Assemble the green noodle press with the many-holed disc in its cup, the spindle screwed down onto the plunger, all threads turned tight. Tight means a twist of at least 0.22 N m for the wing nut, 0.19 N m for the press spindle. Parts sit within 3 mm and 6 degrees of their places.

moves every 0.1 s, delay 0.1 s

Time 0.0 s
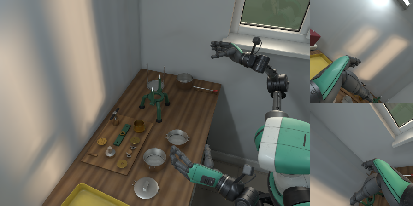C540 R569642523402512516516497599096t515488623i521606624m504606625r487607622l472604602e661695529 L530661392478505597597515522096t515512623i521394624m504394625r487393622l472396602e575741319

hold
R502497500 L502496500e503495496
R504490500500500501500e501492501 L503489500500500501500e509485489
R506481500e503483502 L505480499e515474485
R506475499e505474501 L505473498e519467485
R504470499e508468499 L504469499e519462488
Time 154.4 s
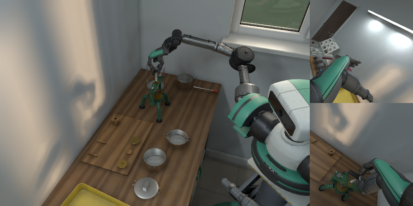C540 R504685550503600501408502539014t515532624i523560625m506562625r489543556l478542551e606657530 L531627329427505568568515572096t515512623i521394624m504394625r487393622l472396602e635694296

R500505499
R500505499
R500499500
hold
hold
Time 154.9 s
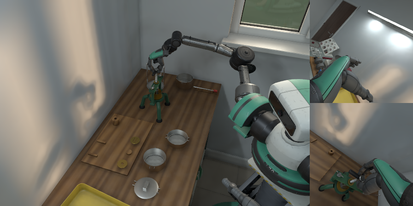C540 R504687550502600501408502539014t515532624i523560625m505562625r489543556l478542551e606657530 L532627329427505568568515572096t515512623i521394624m504394625r487393622l472396602e635694296

R500499499
hold
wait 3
R500500499500501499500
R500500499500508500500
R500500499500517500500
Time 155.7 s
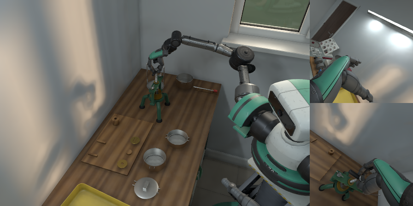C540 R504687550503600500408503539014t515532624i523560625m505562625r489543556l478542551e606657530 L532627329427505568568515572096t515512623i521394624m504394625r487393622l472396602e635694296

R500500499500526500500e495488495
R500500499500532500500e490491496
R500500499501535500500
R501501499501534500500
R501500499500530500500t504511497
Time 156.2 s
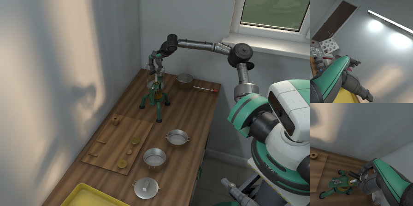C540 R503687550503600499438502578014t513533623i523560625m506563625r489543556l478542551e602652527 L531627330427505568568515572096t515512623i521394624m504394625r487393622l472396602e635694296

R501500499500524500500
R501500499500515499500
hold
hold
hold
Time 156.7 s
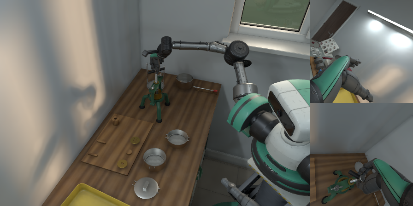C540 R503687550503600499462502592014t514534623i523561625m506563625r489543556l478542551e597647525 L531627329427505568568515572096t515512623i521394624m504394625r487393622l472396602e635694296

R501499499500500500500
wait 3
Rt502506498i499496499m500494498
R501500499t500501500i500499500m500499500
R501500499499500500500t500499500i500501500m500501500
Rt500499500i500502500m500501500
Rt500498500i500502500m500502500
Rt500497500i500502500m500502500
Rt500492500i500508499m500507499r500499502l500499502
R501500500t501486500i500515499m500513499r501497504l500499503
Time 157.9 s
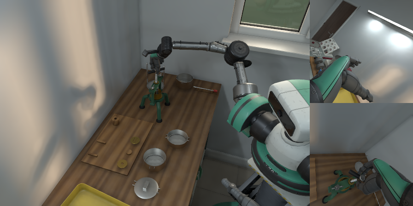C540 R503687550503600498462503592020t514531624i524564626m506567626r489543556l478542551e597647525 L531627329427505568568515572096t515512623i521394624m504394625r487393622l472396602e635694296

Rt501482501i500517500m501516500r500498506l501498506
Rt501485501i500513501r500500504l500499504
Rr500500503l500500503
Rt500496500i500502500r500500502l500500502
Rr500500502
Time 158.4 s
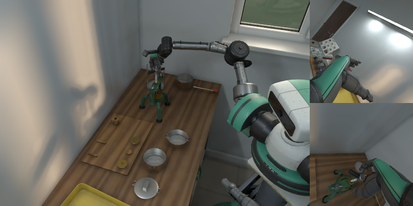C540 R503687550503600498462503592058t515511625i524584626m506584625r490541562l478540557e597648525 L532627329427505568568515572096t515512623i521394624m504394625r487393622l472396602e635694296

Rr500500502
Rr500500502l501500501
hold
R500499500502500500500
R500498499505500502500l500499501
R501496498509500504500e508504503
R503494497515500507500e512511507
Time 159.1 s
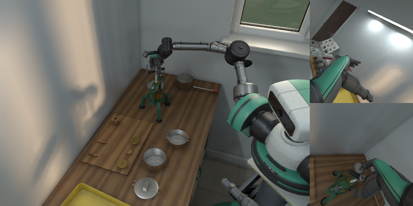C540 R503687550501600503462498592060t515509625i524584625m506585625r490541566l479539559e597647525 L531627329427505568568515572096t515512623i521394624m504394625r487393622l472396602e635694296

R503492496519499509500e514512507
R503492496521499510500e514510504
R503493496519500509500e510509504
R502495496515500507500e506507503
R496496497510500505500e498510505
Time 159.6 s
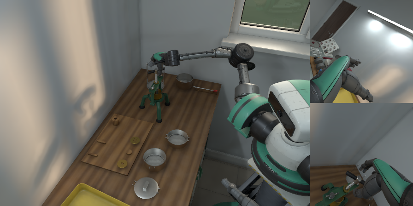C540 R504683549487593533465464586060t515509625i524584625m506585625r490541566l478539560e603652527 L532627329427505568568515572096t515512623i521394624m504394625r487393622l472396602e635694296

R483500498505499502500e483513506
R471502501501498501500
R468503511500498500500
R475503522500498500500
R487501530500498500500
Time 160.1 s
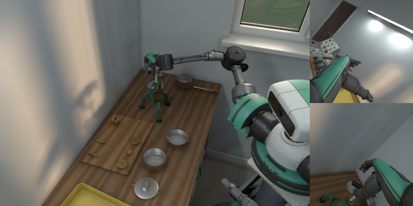C540 R494683552483591539464458583060t515509625i524584625m506585625r490541566l478539560e596657529 L531627329427505568568515572096t515512623i521394624m504394625r487393622l472396602e635694296

R500500533500498500500
R514500531500498500500t500502500
R524501524501498500500t499503500
R531500512501497501500
R534501499500497500500t496501499
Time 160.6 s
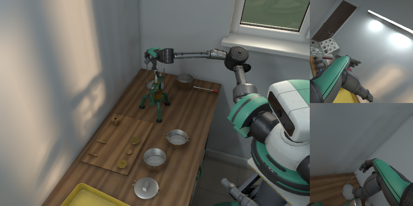C540 R497684565482591538461458582058t519511625i524584625m507585625r490541566l478539560e600657530 L531627329427505568568515572096t515512623i521394624m504394625r487393622l472396602e635694296

R531501485t495498499e531512502
R523502474500498500500t495497499e519524506
R509502467500497500500t497495500e506522507
R496502467t498494500e493509504
R482501471500498499500t500494500
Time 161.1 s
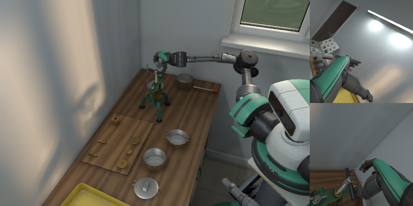C540 R508685555480590538457457580057t513512624i524584625m507585625r490541566l478539560e612664531 L532627330427505568568515572096t515512623i521394624m504394625r487393622l472396602e635694296

R473502479500498499500t501495500
R467502491499498500500t503496501
R467503505499498500500t503498501
R472502518500498500500t504501501
R482501528501498500500t504503500
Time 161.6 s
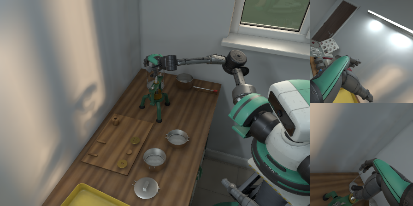C540 R494686550480591536454459579065t513504624i524584625m507585625r490541566l478539560e599664532 L531627329427505568568515572096t515512623i521394624m504394625r487393622l472396602e635694296

R495501533500498501500t503504500
R508501532500497501500t502505500
R521500527t500505500
R529500517501498500500t498505500
R534501504500498500500t496504500
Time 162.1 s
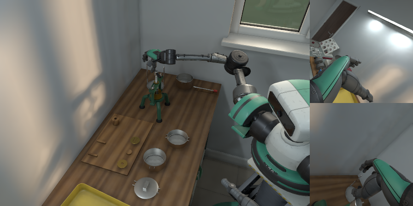C540 R495686564478591536452458577059t520510625i524584625m507585625r490541566l478539560e602665532 L531627329427505568568515572096t515512623i521394624m504394625r487393622l472396602e635694296

R533502491500497500500t495500500
R526502478t494498500e526509498
R514501470500498500500t496496500e512515502
R500502466500497500500t497495500e497511503
R488502469t499494500e485502503
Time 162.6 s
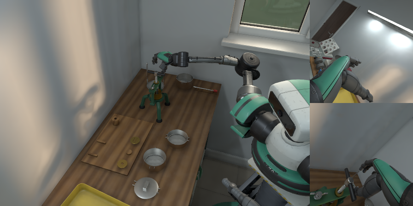C540 R507687556476590535449457575056t513513624i524584625m507585625r490541566l478539560e615668531 L532627329427505568568515572096t515512623i521394624m504394625r487393622l472396602e635694296

R476503475500498499500t501494500e473499504
R469501486500498499500t503495500
R466501500499498500500
R470502513499498500500t504500500
R478502525500498500500t504502500
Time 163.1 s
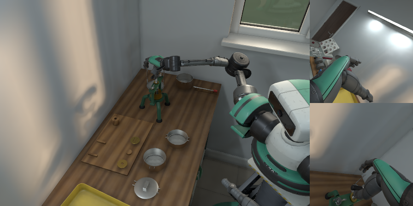C540 R494688549475591534446458573064t513505624i524584625m507585625r490541566l478539560e603668533 L531627329427505568568515572096t515512623i521394624m504394625r487393622l472396602e635694296

R487501527501498500500
R495500518t502504500
Rt501504500
R501500501500500501500t500504500
Rt499504500
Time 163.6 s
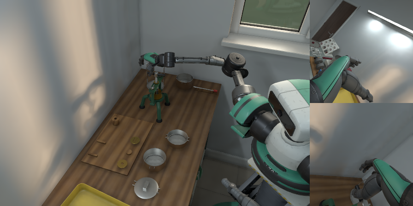C540 R490688557475591534444458572062t517507624i524584625m507585625r490541566l478539560e599669533 L532627329427505568568515572096t515512623i521394624m504394625r487393622l472396602e635694296

Rt499504500
R505500510500499500500t498504500
R512500521500498500500t498504500
R523500524500498500500
R531500516500498500500t497502500
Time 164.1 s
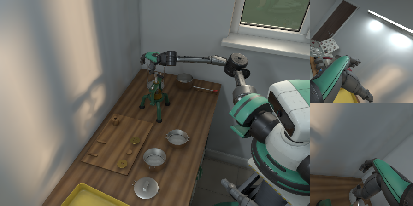C540 R492689562474591533443458571059t517510624i524584625m507585625r490541566l478539560e602669533 L531627329427505568568515572096t515512623i521394624m504394625r487393622l472396602e635694296

R534501502500498500500t496501500
R532501489500498500500t496499500
R523502477500497500500t496496500e522513498
R513501469e510517501
R498502467500498500500t499494500e495511503
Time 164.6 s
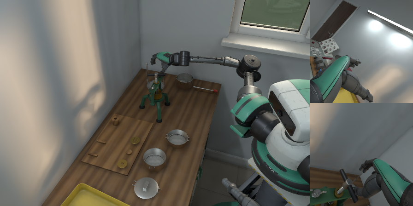C540 R506689558472591532441457569055t513514624i524584625m507585625r490541566l478539560e618671532 L532627329427505568568515572096t515512623i521394624m504394625r487393622l472396602e635694296

R486502469500498499500t501494500e483501503
R474502477500497499500t502494500
R467502487t503496500
R466502502500498500500t504498500
R470502515500498500500t504500500
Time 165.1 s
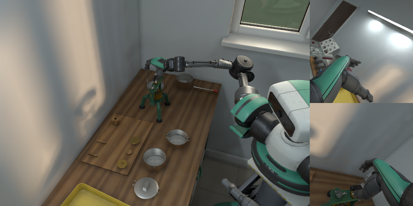C540 R496690547472591531438458567063t512506624i524584625m507585625r490541566l478539560e609673533 L532627329427505568568515572096t515512623i521394624m504394625r487393622l472396602e634694296

R481501526500498501500t503502500
R491501532500498501500t502503500
R506501533500498501500t501504500
R517501530500498500500t500505500
R528501519500498500500
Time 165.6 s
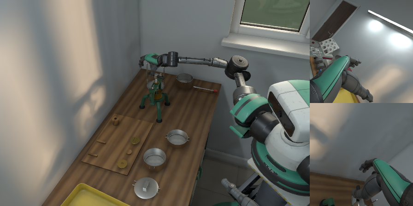C540 R491691560471591530436458564062t518507624i524584625m507585625r490541566l478539560e604673534 L531627329427505568568515572096t515512623i521394624m504394625r487393622l472396602e635694296

R534501508500498500500t497503500
R534501493500497500500t496501501
R529501482t495498501e528512496
R517502471500497500500t496496500e514520499
R504502466t497494500e502514501
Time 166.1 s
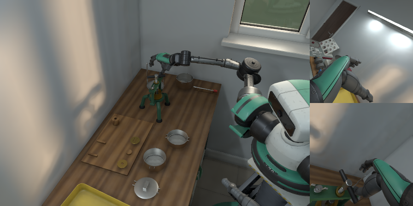C540 R505692559469591529434458562055t515514625i524584625m507585625r490541566l478539560e619675532 L532627329427505568568515572096t515512623i521394624m504394625r487393622l472396602e634694296

R490502468500498500500t499494500e489504503
R478501472500498499500t501495500e478497505
R470501484500497500500t503496500e471497506
R466502496
R469502511500498500500t504500500
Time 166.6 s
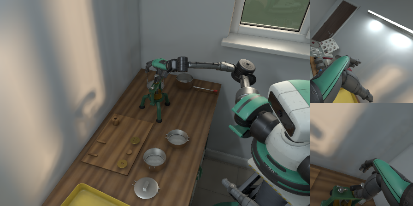C540 R499693547469591528431458559062t512507624i524584625m507585625r490541566l478539560e613678534 L532627329427505568568515572096t515512623i521394624m504394625r487393622l472396602e635694296

R475503522500498500500t504502500
R487502530500498500500t503503500
R499501533500498501500t502504500
R514500530500498501500t500504500
R525500525500498500500t499505500
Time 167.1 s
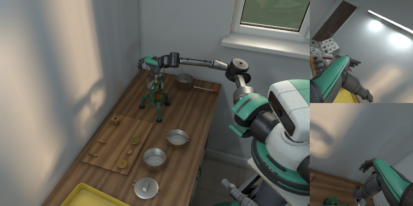C540 R489694558467591526429458557063t518506624i524584625m507585625r490541566l478539560e606677535 L531627329427505568568515572096t515512623i521394624m504394625r487393622l472396602e635694296

R532501512501498500500t497504500e531507496
R534501499501498500500t496501499
R530502485500498500500t495498499
R523502475500497500500t496496500
R509502468t497494500
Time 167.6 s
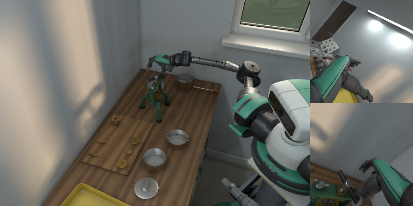C540 R504694559466591526427458554055t515515624i524584625m507585625r490541566l478539560e620680532 L532627329427505568568515572096t515512623i521394624m504394625r487393622l472396602e635694296

R497501466499498499500t499494500
R491502476498498497500t500494500
R493502490496499494500t502496501
R496503501492500489500
R497503503489500485500t503499501
